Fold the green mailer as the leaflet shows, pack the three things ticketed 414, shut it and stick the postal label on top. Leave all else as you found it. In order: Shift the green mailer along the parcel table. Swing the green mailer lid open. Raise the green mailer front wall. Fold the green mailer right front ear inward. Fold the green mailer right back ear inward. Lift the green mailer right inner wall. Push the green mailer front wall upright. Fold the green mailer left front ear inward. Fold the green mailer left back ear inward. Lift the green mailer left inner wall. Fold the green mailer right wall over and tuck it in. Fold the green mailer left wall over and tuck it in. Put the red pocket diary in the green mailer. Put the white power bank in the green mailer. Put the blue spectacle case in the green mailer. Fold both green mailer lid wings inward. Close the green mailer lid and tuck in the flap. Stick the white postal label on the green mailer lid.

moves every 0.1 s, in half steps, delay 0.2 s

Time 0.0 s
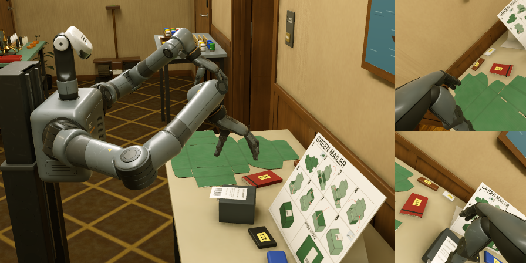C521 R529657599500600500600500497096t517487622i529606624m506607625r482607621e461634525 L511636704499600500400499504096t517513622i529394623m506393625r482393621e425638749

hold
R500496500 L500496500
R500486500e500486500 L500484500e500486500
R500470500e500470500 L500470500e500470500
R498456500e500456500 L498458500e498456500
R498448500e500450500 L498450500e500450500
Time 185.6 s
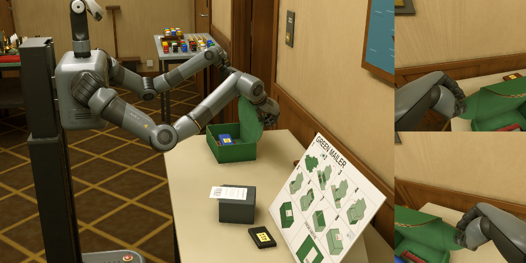C521 R562659683481583552598511518001t517537624i524554625m506554625r487556621e470655625 L547658759502583445403489479002t517463624i524444625m506444625r487444621e441656782

Rt502520491i499490495m500495496r500496498 Lt502487494i500506496m500503497
Rm500495498r500496498 Lt503480491i499510495m500505496
Rt502520492i499490496 Lt502482493
R494500500501506498500i499489496r500497499 L496500499501494498500i499511496m500506497
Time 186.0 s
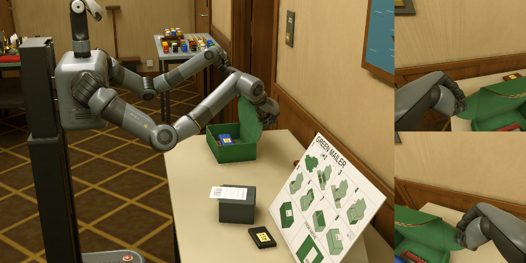C521 R562659683481584552598511518000t517538623i524553624m506553624r487551622e470655625 L547658759502583445403489479000t517461624i524446625m506446625r487450621e441656782

R482500498503520492500 L484500497503482492500r500501499
R472500497502530488500 L475502494504472489500r500504498
R465502499503534486500 L469504492504468487500
R466504499503534484500 L471506492503468486500
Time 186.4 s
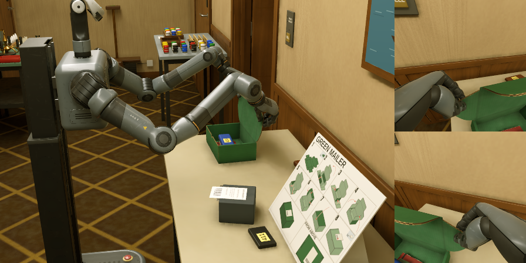C521 R561659683487584553599508512000t517538623i524553625m506553624r487551622e468658625 L546658759507584446404491473000t517460623i524446624m506445624r487450621e438658782

R468506500503534484500 L473508491503468484500
R470506502503536486500 L475510492503468486500
R470506502503536491500 L476512490501468490500
R473506504504536493500 L479512489499466491500
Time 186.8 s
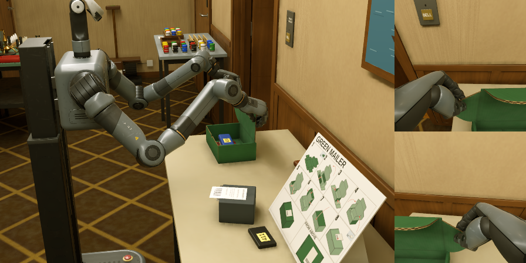C521 R555658682511583555599496486000t517538623i524553625m506553624r487551622e457669623 L541658757529583453413503451000t517461623i524447624m506445624r487449621e429668781

R477504507507536498500 L481512487495464496500
R480504508508536501500 L485512487491462501500
R482504509509538503500t503519493r500495498e495506515 L488512485489462502500
R482506511511538506500e503498503 L489514484489462502500t503482493i499508497
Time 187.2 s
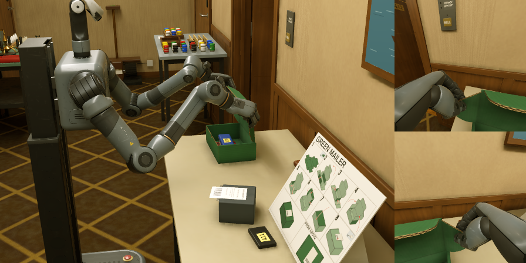C521 R549659683529580552592492461000t517538623i524553625m506553625r487551622e450676627 L536659756546580462428509431000t516461623i524447624m506445624r487449622e423674776

R484506511511536506500e504498512 L487514481489464502500
R485506512513534506500e506496513 L490514480484464503500
R485506514518532508500e508496513 L492516480478466503500
R486508516522530510500e505498516 L494516479476470502500
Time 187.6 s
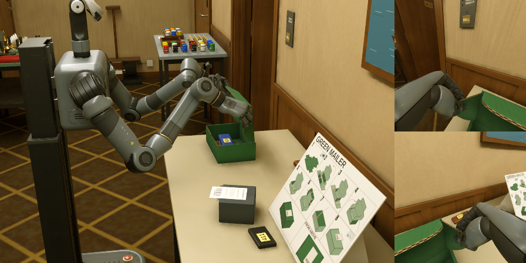C521 R546660684541577548578498437000t517538624i524552625m506552624r487551621e449676630 L533659753555578470449503414000t516461623i524448624m506445624r487448622e424677768

R486508516524528510500e499502529 L496516475474472502500m500505498r501507497
R487506519524528510500e494504538 L498516474472472501500e510500478
R489508521525526506500 L500516475471472499500e506500483
R486510523525524502500 L497518478475474494500e493512466
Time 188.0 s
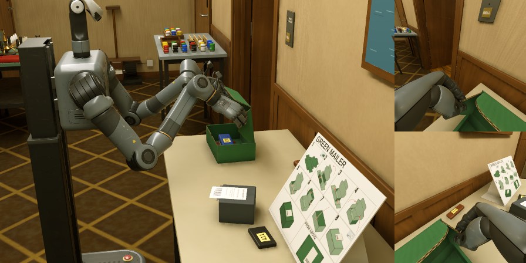C521 R542660687548573549561513422000t517537624i524552625m506552624r487550621e450676634 L531660749562573471470488405000t516462623i524448624m506446624r487448622e426679759

R480516521523518495500 L491524478479480487500e471522461
R474526514520510486500 L481532481487488481500e446528480
R466536506515504473500 L472544484496494473500e415532503
R461546502511498466500 L466554489503500467500e393532517
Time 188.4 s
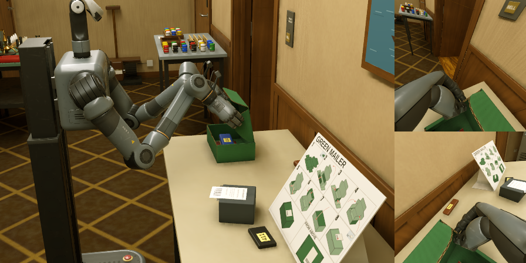C521 R539662690557565551545527415000t517536624i524553625m506553625r487550621e446678640 L529661745571564471486473405000t517463624i524448624m506447624r487449621e425681754

R464554501510496465500 L467558491506502464500e387524523
R469556498509496467500 L473560493506502464500e395514524
R475556500508494469500t505522492i499490496 L479560495505504468500
R481548500506494475500 L483550494504504476500t502487496i500504498m500502499r500503498
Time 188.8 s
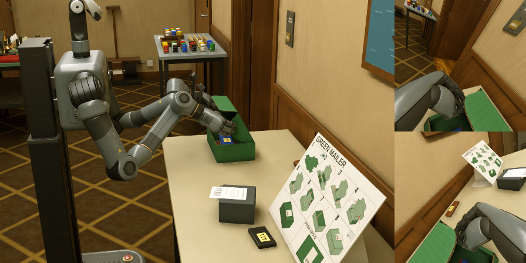C521 R532669689572545553549523416001t516536624i524553625m506554625r487551622e430685630 L522669743585545475483478404000t516463624i524448624m506446624r487450621e405687756

R491532503 L489528494501504490500t501498500i500501500m500501500r500497501
L495506496500504500500t500501500i500499500m500500499r500495502
L494496498501504504500t500502500m500499499r500495502
L492492499503504505500t500502499i500499499m500498499r500496501
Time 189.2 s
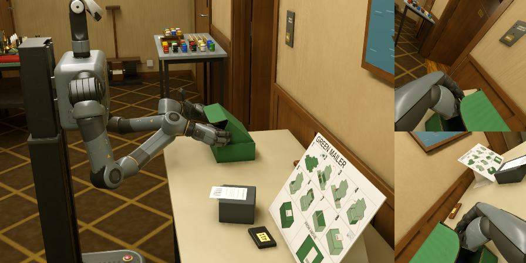C521 R527676689578529555553516416001t516536624i524553625m506555625r487551622e420687622 L517676742592530475479484404001t516463624i524446624m506445625r487453620e390688759

R501506503499496502500 L490490499503502505500t500502500i500498500m500498500r500496500
L485488499503502509500t501507500i501492500m500493501r499489500
L478486501511508518500t501511500i501485499m500490500r499484500
R501506503501496503500 L473484504517512525500t501515500i502481499m500482500r498483500
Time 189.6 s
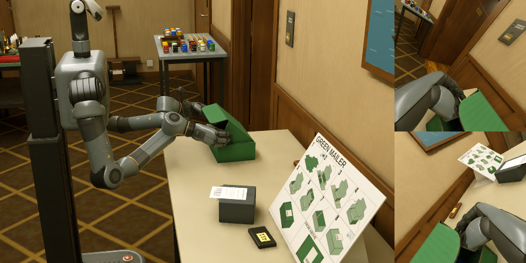C521 R528676689578529555553516417000t516537624i524553625m506554625r487551622e420687622 L515675742591533474478485404006t516466624i524443625m506443624r487447621e389687760

L471486505520514528500t500513500i501486500m500485500r499484499e509492530
L473486510521516526500r499491499e511490537
L482486521522520522500i500499501m500497500
Rt506522492i499491496 L490488530523524518500r500499500
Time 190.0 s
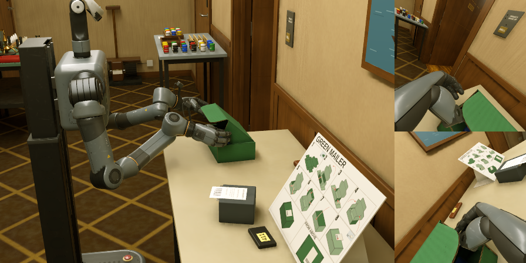C521 R528676689578528556553516417000t516537624i524553625m506554625r487551622e420687622 L510672743582550472472491404039t517480624i526424624m506426624r485427621e390686764

L495488534524526517500
L497488533524524517500
L500486532524524517500
L502484526522524516500
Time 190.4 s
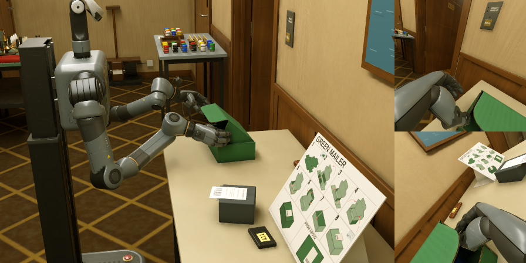C521 R528676689578528556553516417000t517537624i524553624m506554625r487551622e420687622 L506670748568566469457502410044t516484624i526423625m506423624r485423621e391683774

L504482518522526516500
L508480509523526514500e527468545
L511478499521528511500
L516474491518532508500
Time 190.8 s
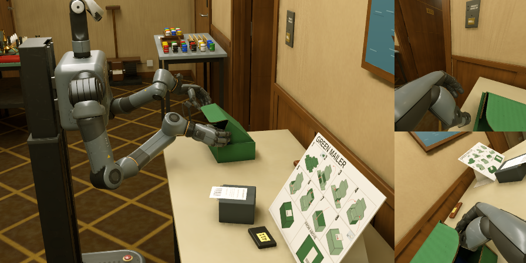C521 R528677689578528556553516417000t517537624i524553624m506554625r487551622e420687622 L506668754554579470440511421044t516484624i526423625m506423624r485423621e394677784

L520470479519534506500
L522470472519532506500
L523470470517530506500
L524468468517532506500
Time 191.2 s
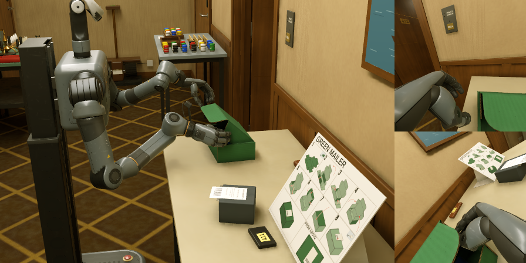C521 R528677689578528556553516417000t517537624i524553624m506554625r487551622e420687622 L508663752541587472423518439044t516484624i526423625m506423624r485423621e402671791

L522468467518532508500
L522470467518532508500
L522468467519532506500
L522468467517532506500
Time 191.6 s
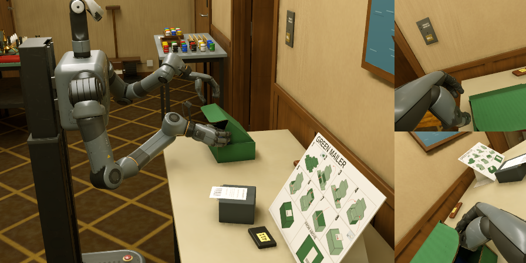C521 R528677689578528556553516417000t517537624i524553624m506554625r487551622e420687622 L513656745531592476410520462044t516484624i526423625m506423624r485423621e413664794

L522468467517532506500
L522472467519532506500
L520474465519532506500
L518480460516532508500
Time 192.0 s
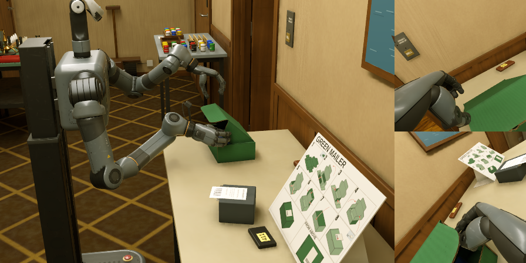C521 R528677689578528556553516417000t517537624i524553624m506554625r487551622e420687622 L517650738521596483403519487044t516484624i526423625m506423624r485423621e425657795

Rt507522492i499492497r500494497 L513488454515528505500
L508500446512522502500
L499518434
L491534425501502498500
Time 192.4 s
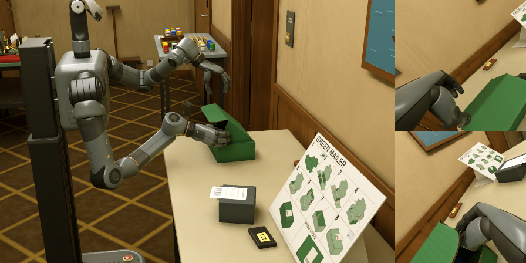C521 R528677689578528556553516417000t517537624i524553624m506554625r487551622e420687622 L520646730513599493402514512044t516484624i526423625m506423624r485423621e436649793

L487546420499500496500
L488542430499500496500
L494524462
L499506489e502498501
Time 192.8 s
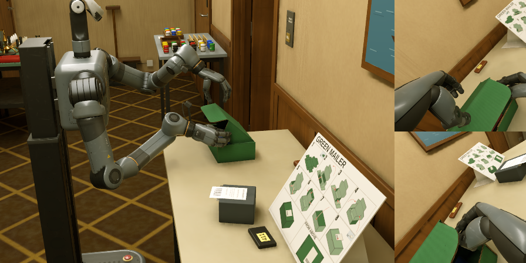C521 R528677689578528556553516417000t518537624i524553625m506554625r487551622e420687622 L519652714514599495403515517044t516484624i526423625m506423624r485423621e441652786

L500502500500500500500
Rt504522492r500495497
hold
L502504501
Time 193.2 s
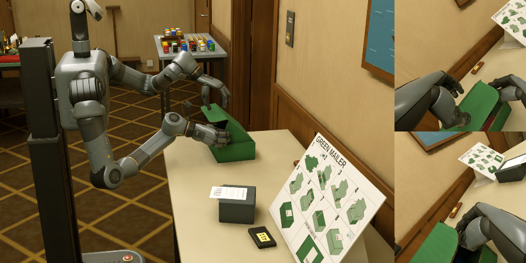C521 R528677689578528556554516417000t518537624i524553625m506554625r487551621e420687622 L518655709515599495403516517044t516484624i526423625m506423624r485423621e442653784

L501514504501500496500
L497522508502500494500
L497526508500498494500
R500502500t503513496i500495498m500496498r500497499 L498524506500498494500
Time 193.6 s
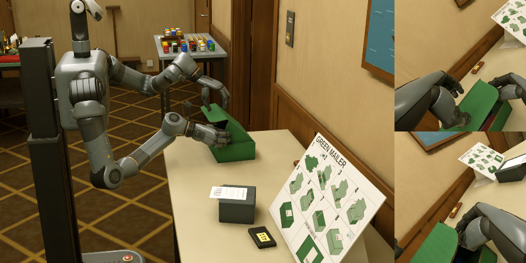C521 R528677689578529556553516417000t518537624i524553625m506554625r487551621e420687622 L518657710517598495403518517044t516484624i526423625m506423624r485423621e441653785

R494498500499496504500t500502500i500499500m500499500r500499500 L499514502501500496500
R489494501496496505500t500499500i500501500m500501500r500501500 L500504500
R487490500t500499500i500501500m500501500r500502500
R485488499499498504500t500499499i500501499m500502499r500503500 Lt501499500
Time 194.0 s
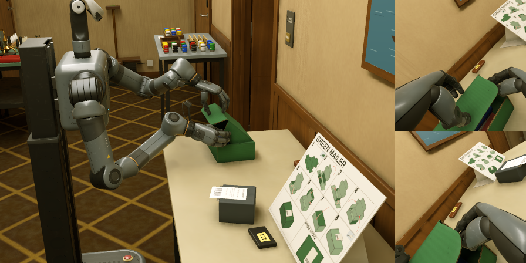C521 R527676689577530556554516417003t517536624i524554625m506555626r487551621e420687622 L517660711521598496404521517045t516484624i526423625m506423624r485423621e438656786

R484488499497496503500t500498499i500502499m500502499r500503500
R480488496494496506500t500493500i501508500m500508500r499510500
R477488492484492511500t500488500i501515499m500511499r499516500e504496487
R474486489475488517500t500485500i502517500m500514499r498518500e512494483
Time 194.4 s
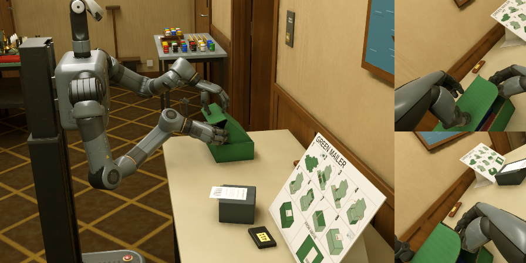C521 R524674689575534557555515418008t517534624i524558625m506559625r487555621e419687621 L517660711521598496404521517044t517484624i526423625m506423624r485423621e438656786

R473486485470486520500t500486499i501513500m500513499r499511500e515494486
R477486480471484518500t500489499r499508500e516494484 Li500500499
R489486475473482512500t500494500m500504500e518490470
R499486470472478507500t499500500
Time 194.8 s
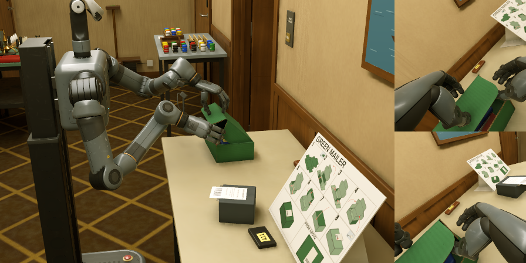C521 R518672686565552555561508421041t517517623i526575624m506575624r485573621e420686618 L517660711520598496404521517044t517484624i526423625m506423624r485423621e438655786

R507488467472474507500
R509488467472474507500
R511488468472476507500
R514490471473476506500 Lt500500499
